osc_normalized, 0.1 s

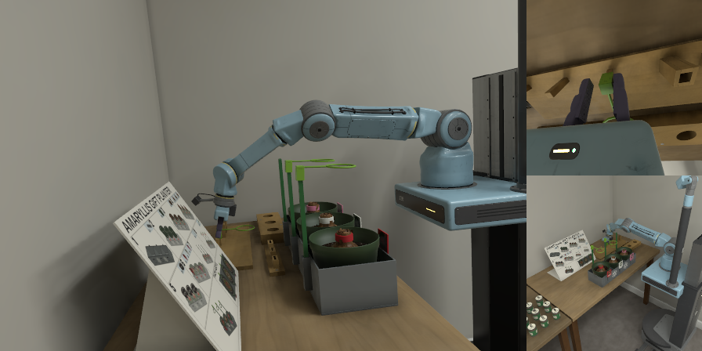R 790 -78 58, 26 0 -96, 0 -100 0, 32. Base. Camera 684 1058 369, -5 -99 -12, -99 6 -9

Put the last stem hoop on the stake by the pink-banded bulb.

[0.003, 0.003, -0.002, 0.000, 0.000, 0.000, 0.12, 0.000, 0.000, 0.000]
